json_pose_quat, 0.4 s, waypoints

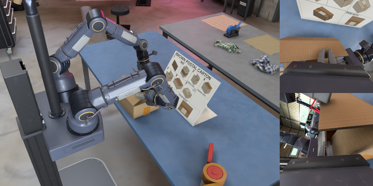R 441 -35 134, -45 86 -24, 47 0 -88, 3. L 543 23 180, 9 -28 -96, -1 -96 28, 10. Base. Camera -162 -1078 1083, 40 68 -61, 86 -50 1
{"right": {"position": [0.441, -0.035, 0.134], "rotation": [0.618, -0.705, -0.348, 0.014], "gripper": 0.003}, "left": {"position": [0.543, 0.023, 0.180], "rotation": [0.140, 0.989, 0.002, 0.046], "gripper": 0.010}, "base": [0.000, 0.000, 0.000]}

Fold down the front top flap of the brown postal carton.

{"right": {"position": [0.443, -0.035, 0.134], "rotation": [0.620, -0.706, -0.341, 0.008], "gripper": 0.000}, "left": {"position": [0.520, 0.023, 0.160], "rotation": [0.142, 0.989, 0.003, 0.040], "gripper": 0.002}}
